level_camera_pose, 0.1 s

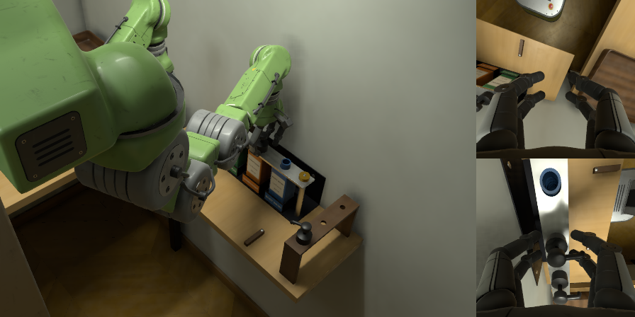R 107 930 992, 1 100 0, -77 0 -64, 46, tips 19 -30 146, 18 32 146, -18 31 146, -18 -31 146. L -171 861 1074, 0 100 0, -88 0 48, 36, tips 19 26 146, 18 -25 147, -18 -25 147, -18 25 146. Base. Camera 1089, 3 71 71, 100 -5 0
R527732498501600500423500436046t500500500i500500500m500500500r500500500 L457715519500600500412500548036t500500500i500500500m500500500r500500500 B500500500

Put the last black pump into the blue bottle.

R527730498501600500423500436045m500501500 Lt500501500i500499501r500500501
